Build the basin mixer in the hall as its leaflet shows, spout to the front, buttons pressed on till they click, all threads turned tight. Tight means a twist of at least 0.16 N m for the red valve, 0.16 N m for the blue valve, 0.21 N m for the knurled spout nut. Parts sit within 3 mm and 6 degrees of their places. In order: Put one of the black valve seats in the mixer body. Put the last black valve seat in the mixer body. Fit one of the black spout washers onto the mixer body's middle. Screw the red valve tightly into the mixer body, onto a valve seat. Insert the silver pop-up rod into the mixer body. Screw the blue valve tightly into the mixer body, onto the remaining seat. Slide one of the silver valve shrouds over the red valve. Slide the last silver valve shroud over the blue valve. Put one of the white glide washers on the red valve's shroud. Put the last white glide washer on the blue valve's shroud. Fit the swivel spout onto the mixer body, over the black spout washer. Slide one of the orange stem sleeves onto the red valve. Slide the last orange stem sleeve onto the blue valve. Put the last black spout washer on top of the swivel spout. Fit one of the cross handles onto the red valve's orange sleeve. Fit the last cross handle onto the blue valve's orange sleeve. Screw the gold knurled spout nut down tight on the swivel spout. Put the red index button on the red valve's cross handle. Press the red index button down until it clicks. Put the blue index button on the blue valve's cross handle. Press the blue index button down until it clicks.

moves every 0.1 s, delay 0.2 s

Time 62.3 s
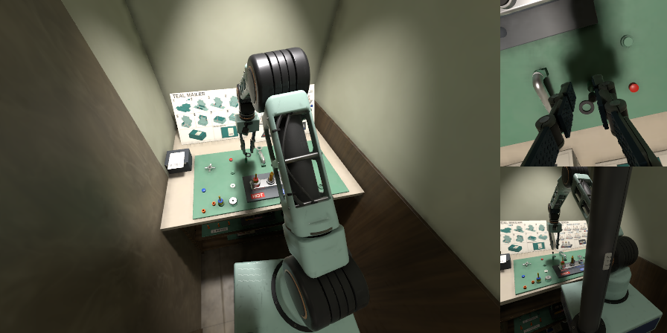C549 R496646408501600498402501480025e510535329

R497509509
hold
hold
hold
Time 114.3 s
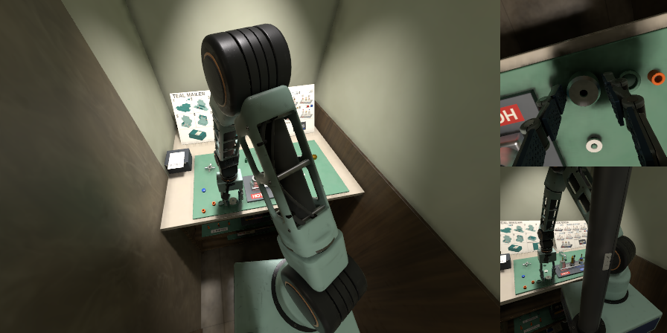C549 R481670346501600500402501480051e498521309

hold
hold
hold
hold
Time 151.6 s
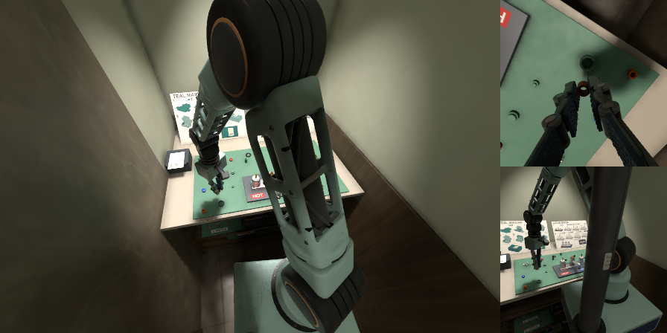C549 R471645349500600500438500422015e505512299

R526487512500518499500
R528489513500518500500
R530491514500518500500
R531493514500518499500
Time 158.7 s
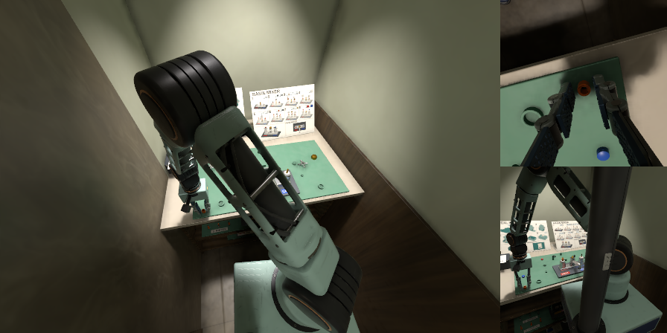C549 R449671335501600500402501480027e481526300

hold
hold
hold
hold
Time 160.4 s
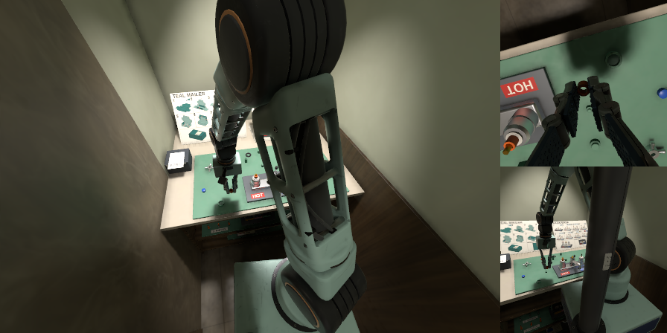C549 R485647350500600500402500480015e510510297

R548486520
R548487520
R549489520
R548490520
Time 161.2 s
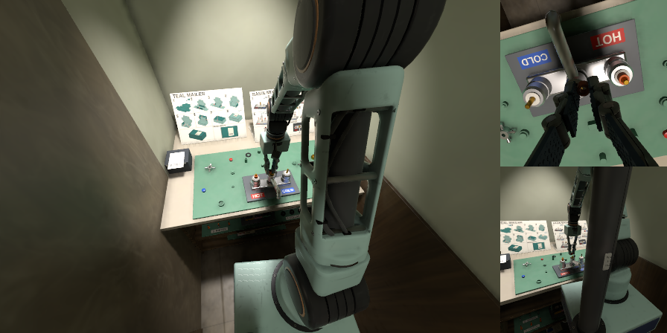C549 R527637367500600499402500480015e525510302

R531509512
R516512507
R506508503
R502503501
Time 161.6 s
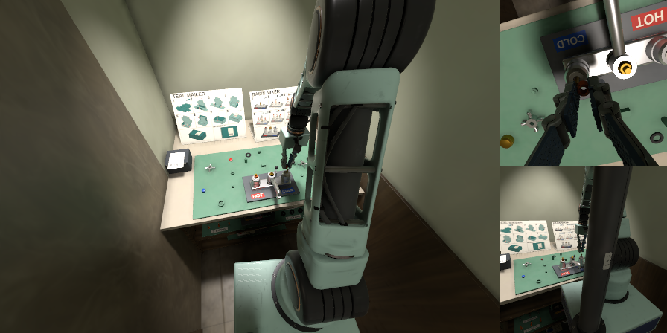C549 R543639373500600499402500480015e529513308

R500500500
hold
hold
R500502500
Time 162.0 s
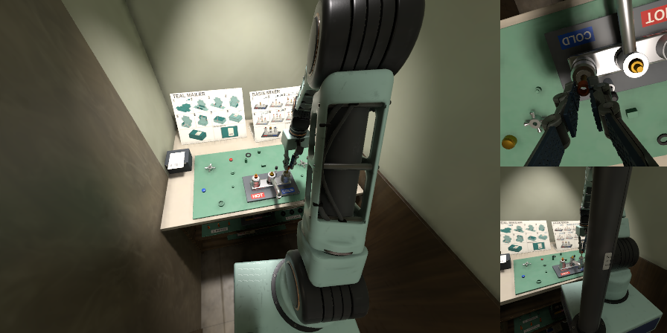C549 R543641374501600500402501480015e529513309

R500503500
R500504500
R500504500
R500505500
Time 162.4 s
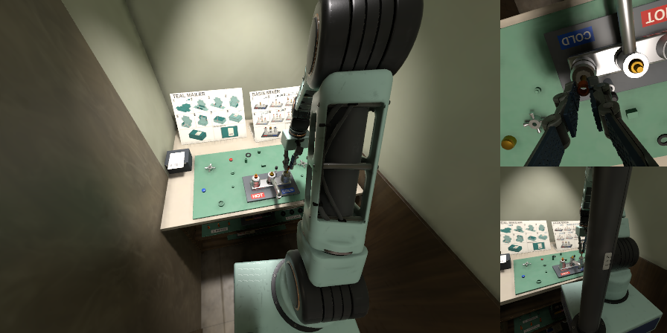C549 R543642374501600500402501480015e529514309

R500506500
R500506499
R500506499
R500505500
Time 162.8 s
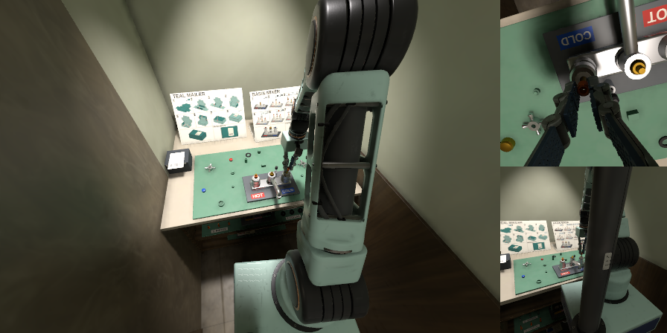C549 R543644374501600499402501480015e529515310

R500505501
R500506500
R500506500
R500505500
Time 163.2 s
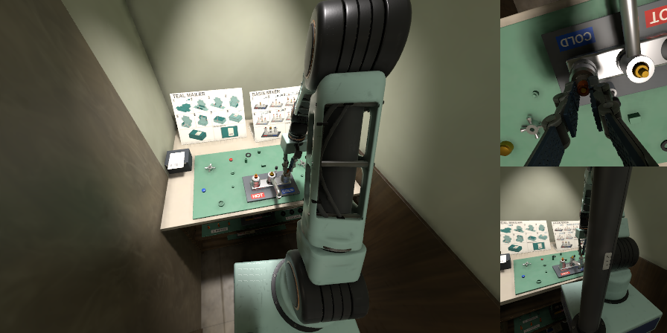C549 R544647374501600499402501480015e529516312

R500504500
R500503500
hold
hold
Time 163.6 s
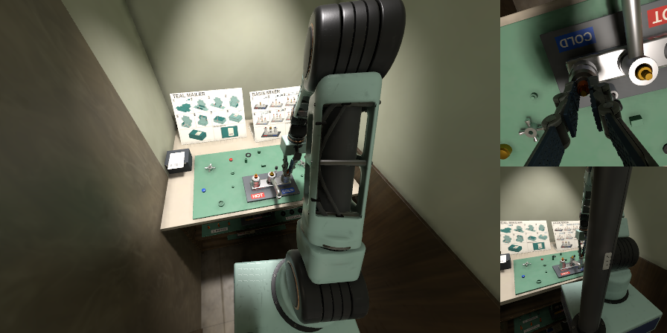C549 R544648373501600499402501480015e529516313

R500500500500500500512
hold
hold
hold
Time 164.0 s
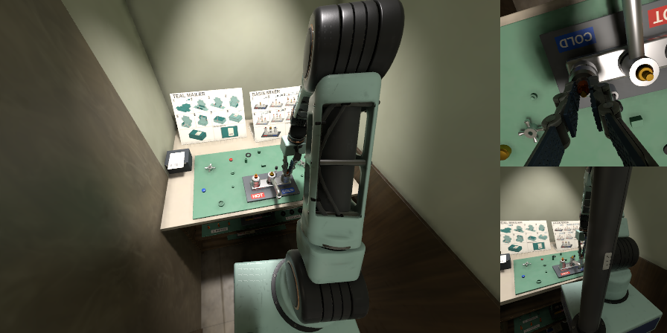C549 R544649374501600500402501480025e529516313

R500499500
R500491500
R499481500500500500519
R496475504
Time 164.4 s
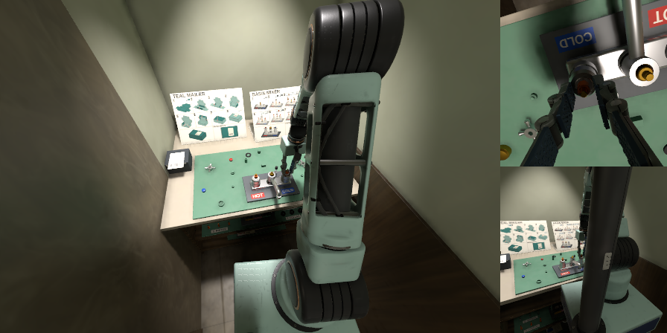C549 R544648373501600499402501480027e529516312

R491476510
R482485521
R472493532
R466502537
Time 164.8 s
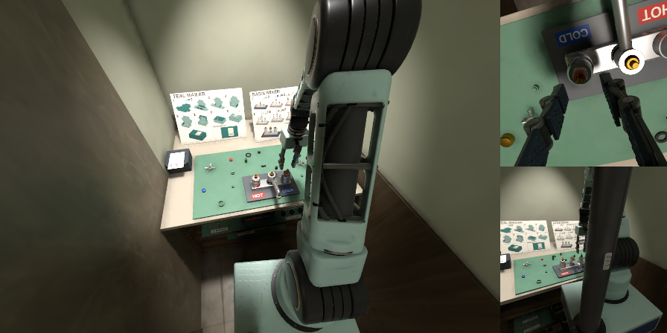C549 R539638379501600500402501480046e527514310

R465507539
R466511538
R465514538
R467516537
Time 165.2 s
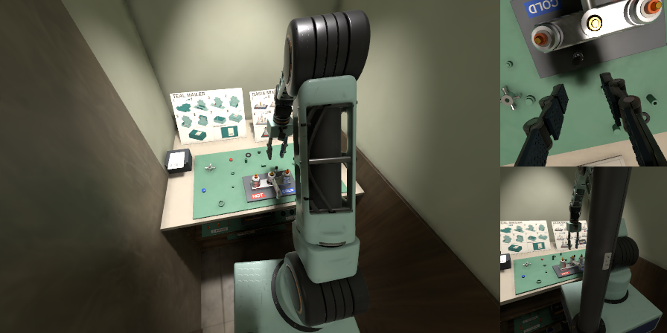C549 R526639393501600499402501480046e521524321

R468517537
R467519536
R467521536
R470522534
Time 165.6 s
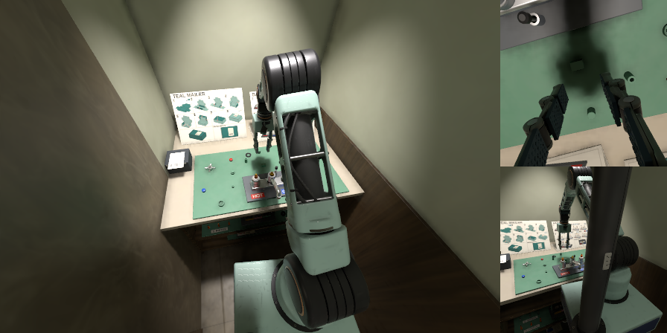C549 R512646409501600499402501480046e515539333

R474524530
R481522522
R489518513
R495511506
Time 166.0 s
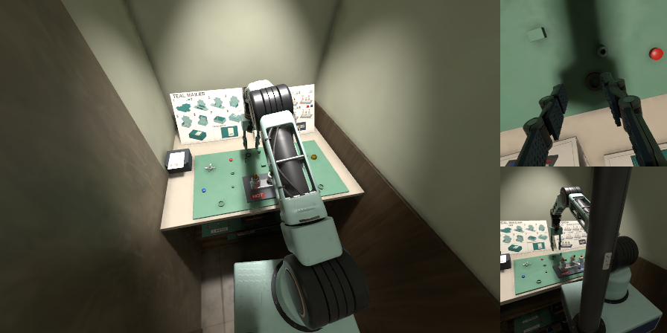C549 R499658423501600499402501480046e510558342

hold
hold
hold
hold
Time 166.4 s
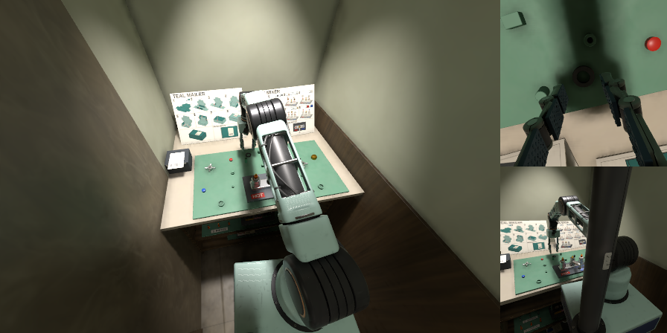C549 R497660425501600499402501480046e510561344

hold
R501507501
R501516501
R500522500
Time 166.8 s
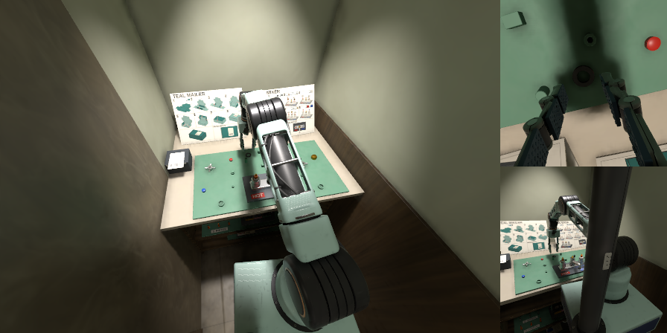C549 R498661425501600500402501480046e510562344

R500521500
R500517500
R500511500
hold
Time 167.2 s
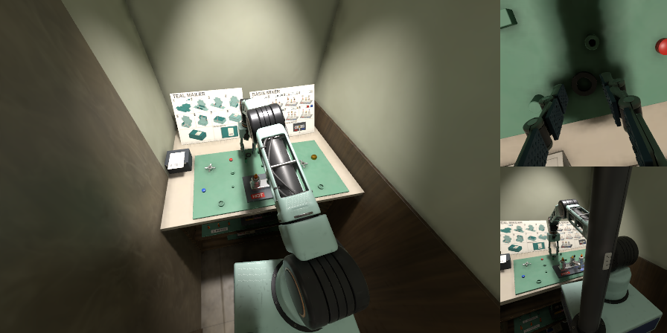C549 R498671425501600500402501480046e510567345

R499501500
hold
R500500500500500500476
hold
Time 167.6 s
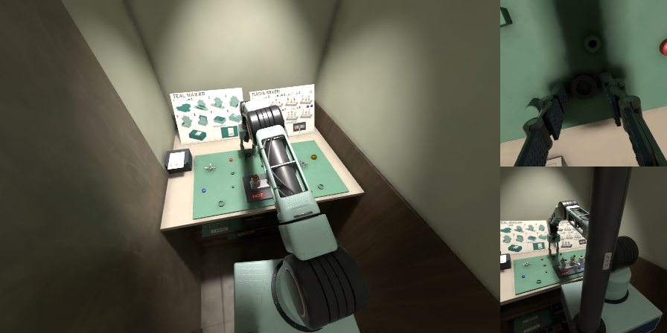C549 R498671425501600500402501480046e509567345

hold
hold
hold
hold
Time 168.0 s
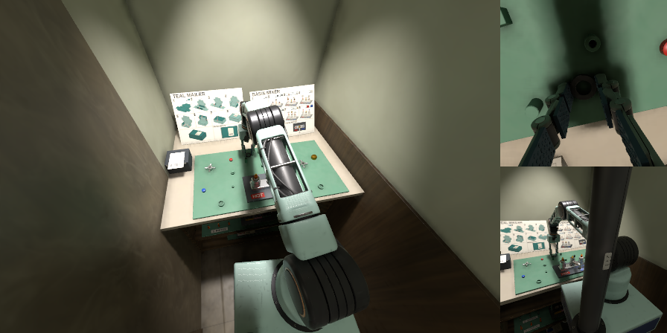C549 R498671425501600500402501480032e509567345

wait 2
R501489498
R502477495
R507467486
R512464476e500453481
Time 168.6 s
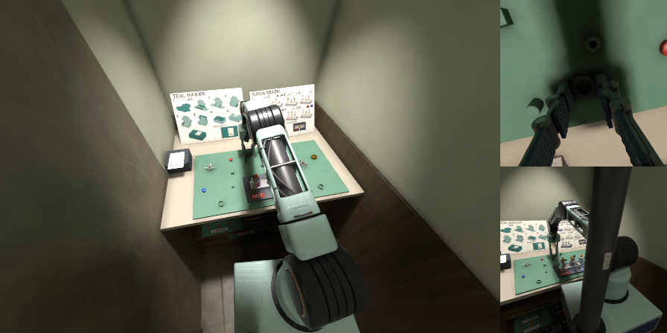C549 R498668425501600500402501480032e510562344

R516464468
R518469463
R520474460
R521477459
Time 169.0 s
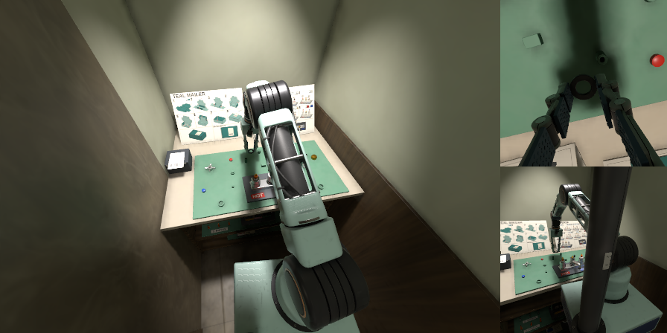C549 R504652412501600501402501480032e511540334

R522480458
R522482457
R523485455
R523488455
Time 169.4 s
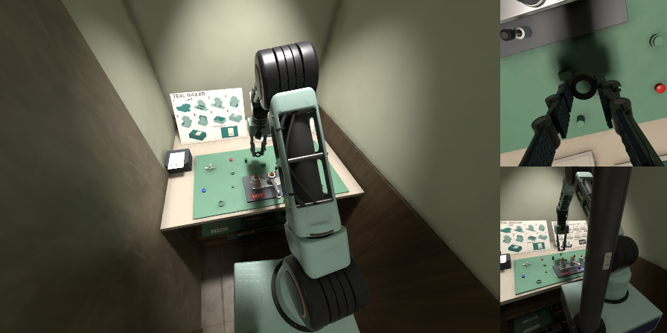C549 R514643393501600501402501480032e516523320

R522493458
R520498461
R514505472
R508509484
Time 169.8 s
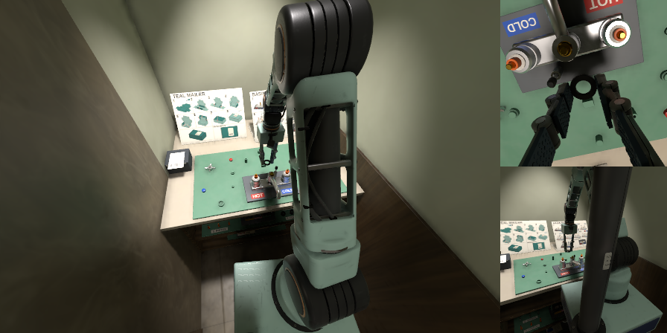C549 R523639374501600500402501480032e521513307

R504507494
R501502498
hold
hold
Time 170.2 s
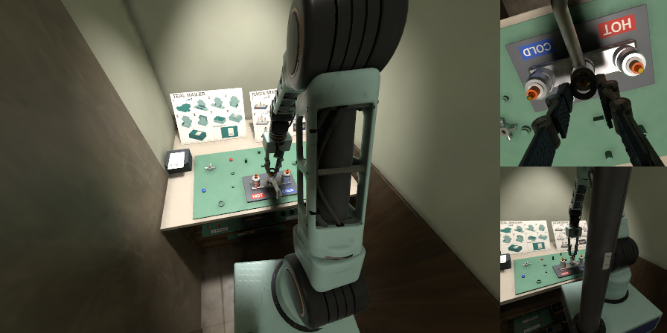C549 R525642370501600500402501480032e522512305

R500500501
R500502501
R500504501
R500505500
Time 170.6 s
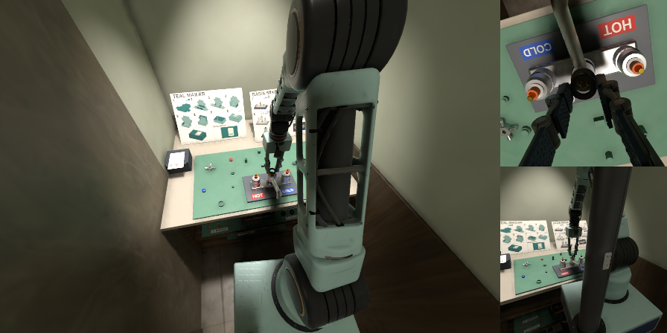C549 R525642370501600499402501480032e522512306

R500505500
R500505500
R500506500
R500506500
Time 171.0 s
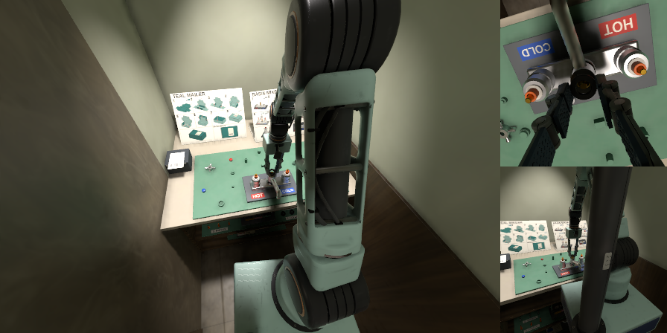C549 R525644370501600500402501480032e522513307

R500505500
R500504500
R500504500
R500503500
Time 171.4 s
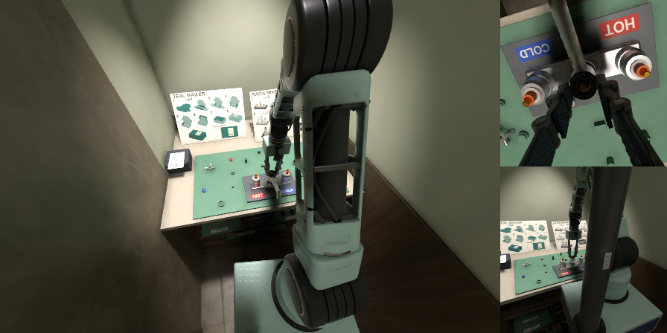C549 R525647370501600500402501480032e522514308

R500502500
hold
R500501500
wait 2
R500501500500500500513
hold
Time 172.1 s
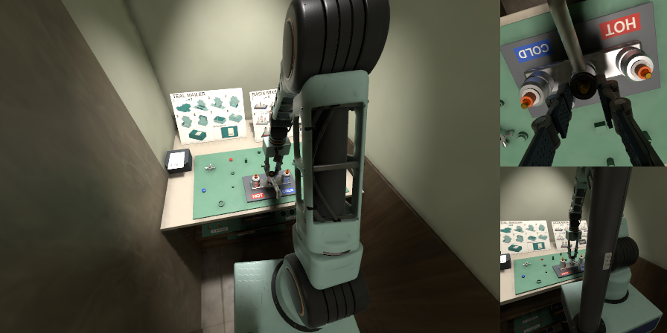C549 R525647370501600500402501480032e522514309

hold
hold
R500495500
R500486500
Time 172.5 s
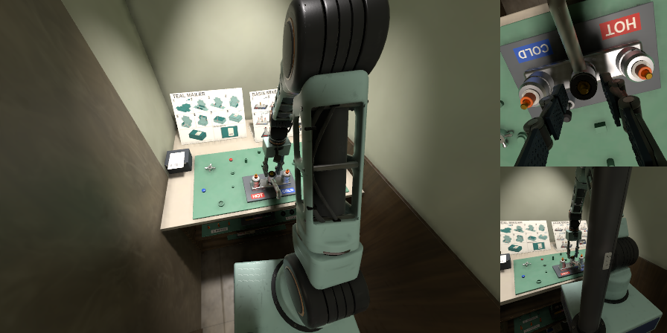C549 R525647370501600500402501480045e522514309

R495481501500499500504
R486482504500497500500
R474489509500495500500
R462495514500492500500
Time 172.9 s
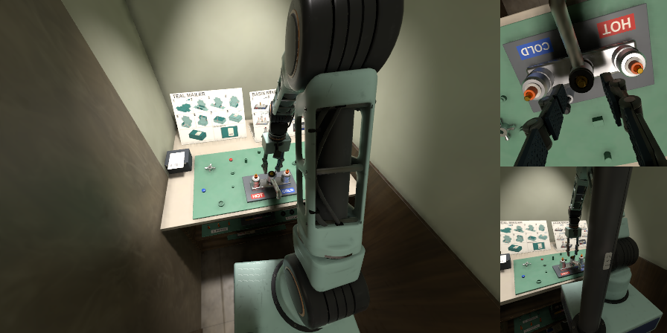C549 R523641371501600500402501478049e521512305

R453501517499490500500
R450505517500489500500
R450507518500489500500
R452508517500489500500
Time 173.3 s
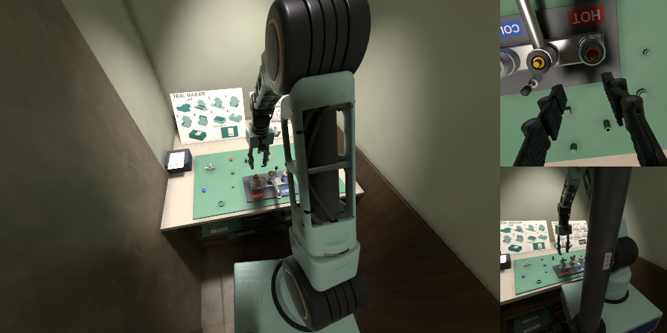C549 R501641379501600499407501463049e515516310

R452509517501488501500
R451511517501487501500
R451512517500487500500
R452513517500488500500e475527515
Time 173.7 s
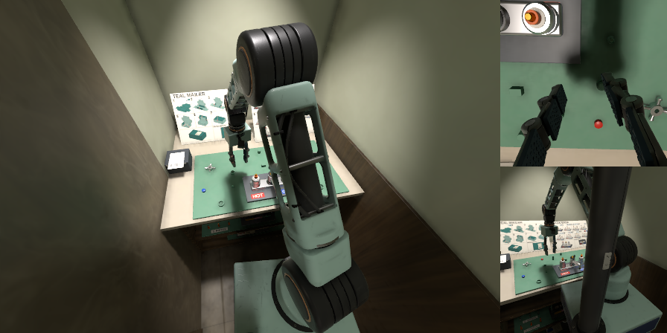C549 R483644385501600500414501448049e506524317

R453514517501489501500
R453515516501489501500
R454517516501490501500
R458519515501491500500
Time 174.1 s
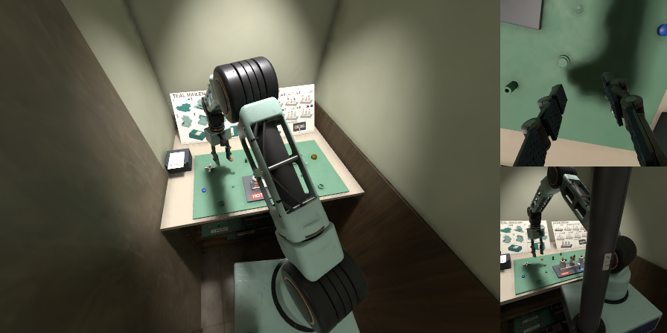C549 R462650393501600499425501434049e495537324

R466519512501493500500
R477518508500496501500
R489513505
R496506502501499501500
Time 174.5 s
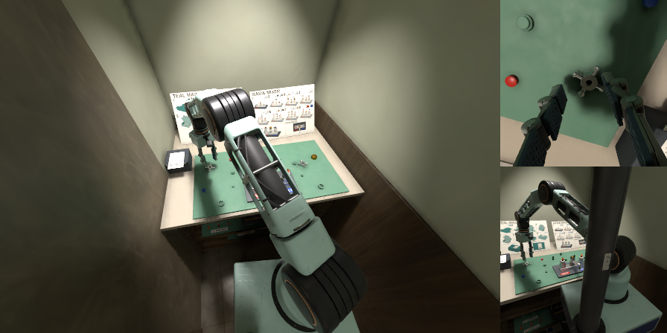C549 R447658398502600499432501427049e488552330

hold
hold
R500500501
hold
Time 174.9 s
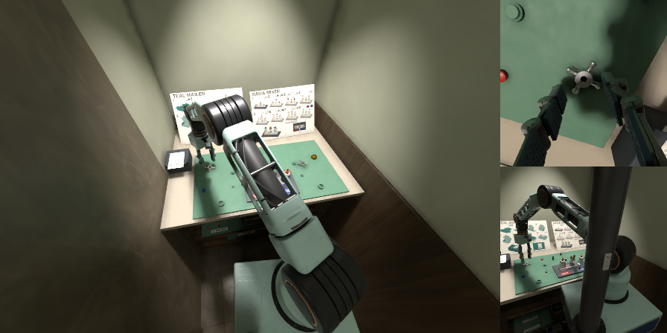C549 R446660398501600500433501426049e487553330

hold
R500507500
R500515499500501500500
R500520500
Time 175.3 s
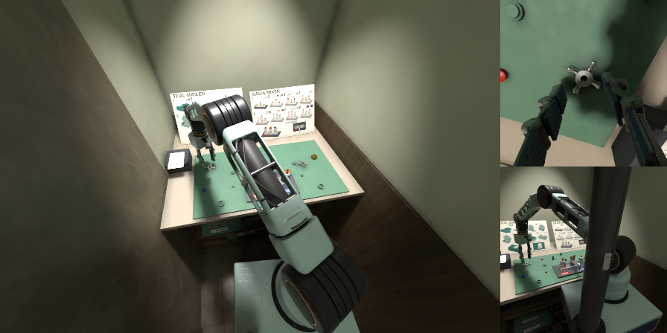C549 R446662398501600500433501426049e487554330

R500520500
R500516500
R500511500
R500505500
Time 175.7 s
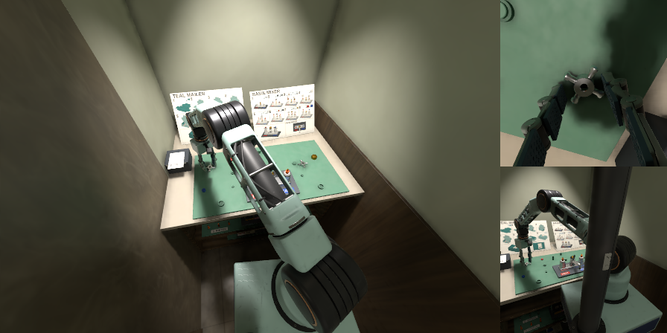C549 R446670398501600500432501427049e486558332

hold
hold
R500500500500500500476
hold
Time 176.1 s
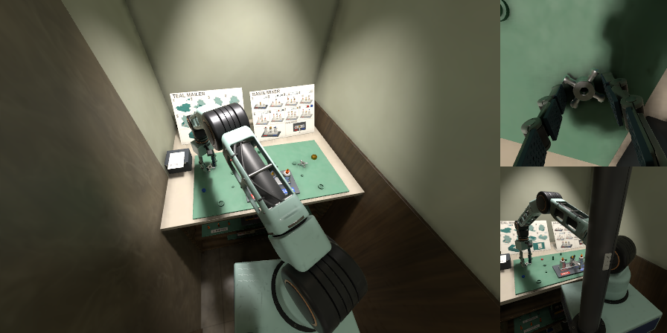C549 R446670398501600500432501427049e486559332

hold
hold
hold
hold
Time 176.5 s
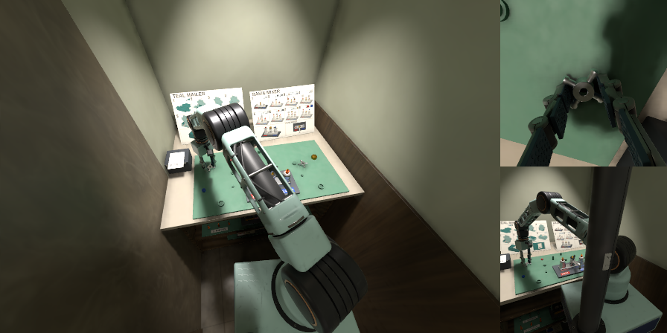C549 R446671398501600500432501427036e486559332

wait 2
R504489498
R511478494500499500500
R523470488500498500500
R534468482499497500500
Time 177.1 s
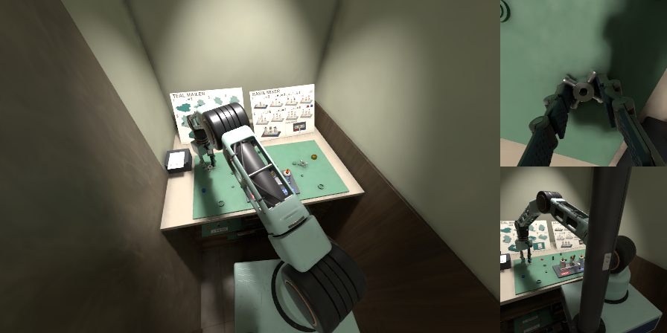C549 R448666397501600500432501426036e487554330

R541468480499497500500
R542471478499496499500
R543474478499496499500
R543475478499497499500
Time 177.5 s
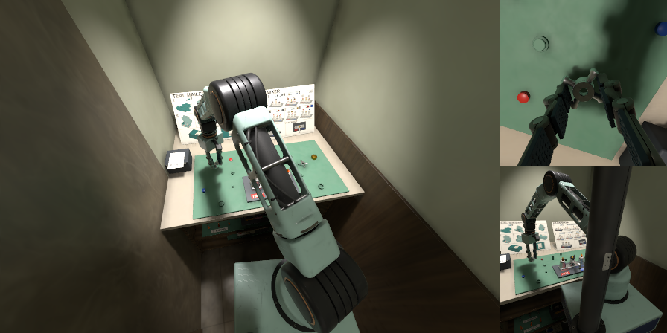C549 R462654390500600501436501424036e498534323

R544476477499497499500
R545478477499496499500
R547481476499496500500
R547484476499497500500
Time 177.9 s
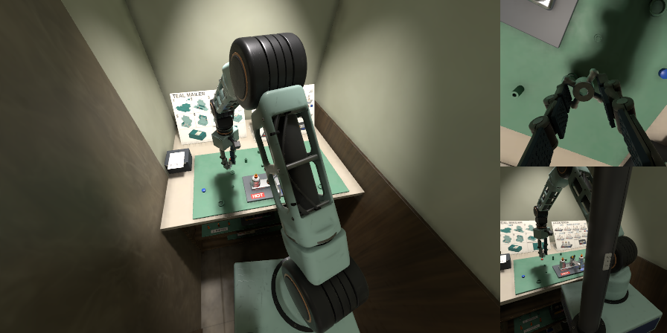C549 R483642379501600501441501419036e510519313

R545489477499497499500
R540495480499497499500
R528505486
R516511492
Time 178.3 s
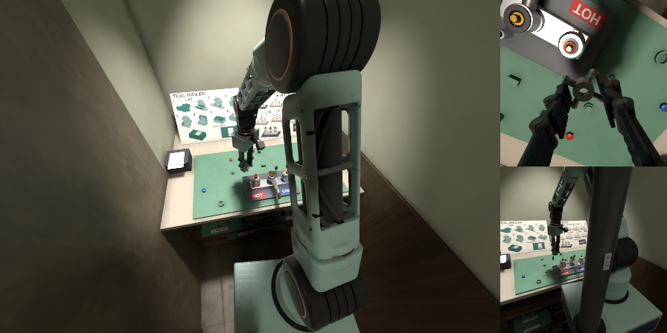C549 R501637370500600500444500417036e520511303

R506509497
hold
hold
hold
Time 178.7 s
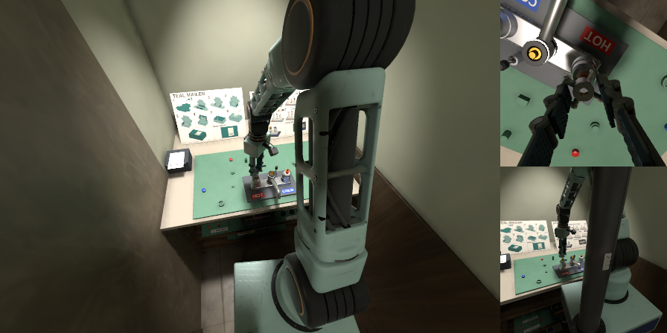C549 R507640366501600500445500417036e522511303

hold
R500501500
R500503500500501500500
R500505500
R500505500
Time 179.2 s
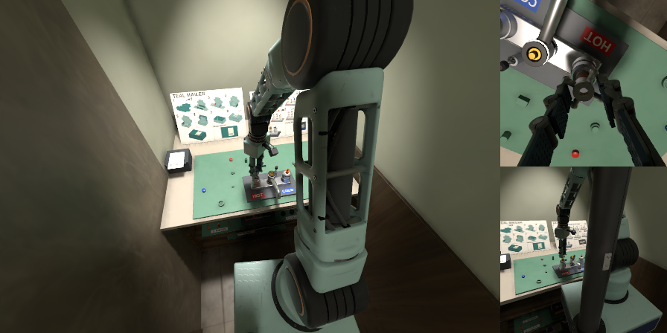C549 R507641367501600500444500417036e521511304

R500505500
R500506500
R500506500
R500504500
